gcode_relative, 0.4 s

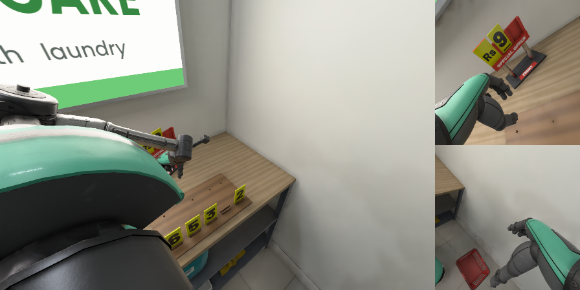R 249 -292 579, 0 0 -100, 99 17 0, 96, tips 15 -12 123, 21 106 124, 4 106 125, -13 107 122, -28 104 102. L 259 540 198, -1 5 -100, 6 -100 -5, 36, tips 15 -21 125, 24 -72 125, 6 -72 126, -10 -40 66, -21 -39 59. Base. Head 48 36. Camera 60 65 687, 54 60 -59, 74 -67 0

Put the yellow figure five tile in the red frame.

T2 G91 G1 X-17.5 Y-85.4 Z-41.0 A-1.1 B-0.5 C-4.7 S35.9
